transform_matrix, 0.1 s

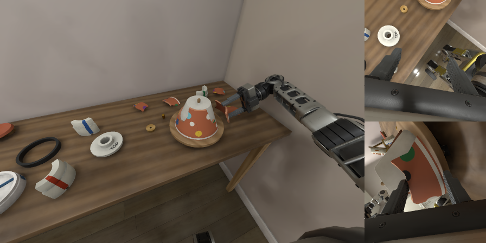R 506 -279 92, -8 89 -45, -17 -45 -87, 60. L 255 221 405, 31 -44 -85, -82 -57 0, 79. Base. Head -10 44. Camera 121 -14 433, 71 -13 -69, -17 -98 0
right matrix: 0.982 -0.173 -0.076 0.506 -0.011 -0.454 0.891 -0.279 -0.189 -0.874 -0.448 0.092; gripper: 0.060
left matrix: 0.486 -0.819 0.306 0.255 -0.693 -0.574 -0.437 0.221 0.533 0.000 -0.846 0.405; gripper: 0.079
base: 0.000 0.000 0.000
head: -0.175 0.768

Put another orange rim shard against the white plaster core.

right matrix: 0.982 -0.173 -0.078 0.505 -0.010 -0.454 0.891 -0.266 -0.190 -0.874 -0.447 0.083; gripper: 0.057
head: -0.175 0.767
